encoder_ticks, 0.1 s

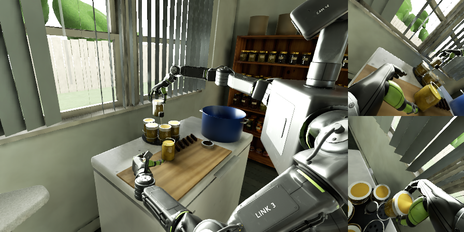R joints 100 54 -103 41 109 -55 -20, 629 -539 213, 1 0 -100, 100 4 1, 65, tips 15 7 124, 24 86 125, 6 87 126, -10 43 56, -22 42 51. L joints 42 14 -58 66 124 -27 -4, 534 -117 70, -26 -94 -21, -96 27 0, 88, tips 15 6 124, 20 -95 127, 4 -100 125, -12 -100 122, -27 -98 106. Torso joints 464. Base. Camera 309 562 527, 18 -92 -34, -98 -20 4
3184,2667,879,2515,3289,1423,1823,65,15,7,124,24,86,125,6,87,126,-10,43,56,-22,42,51,2525,2208,1384,2797,3462,1745,2003,88,15,6,124,20,-95,127,4,-100,125,-12,-100,122,-27,-98,106,464,0,0,2048

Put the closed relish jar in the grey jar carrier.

3155,2683,887,2542,3288,1458,1828,49,16,36,120,22,72,124,6,72,123,-11,43,56,-22,41,51,2525,2208,1384,2797,3462,1745,2003,89,15,6,125,21,-99,125,4,-100,125,-13,-100,122,-28,-100,105,464,0,0,2048
